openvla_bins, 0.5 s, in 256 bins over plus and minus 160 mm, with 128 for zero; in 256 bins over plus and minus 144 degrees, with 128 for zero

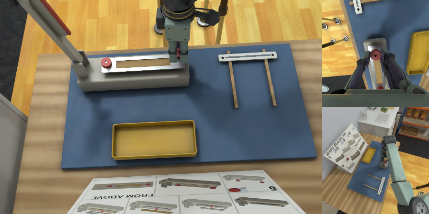R 45 -140 776, 6 41 91, -10 91 -41, 26. Camera 1580, -6 -41 -91

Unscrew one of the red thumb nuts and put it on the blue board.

117 162 116 129 137 149 40
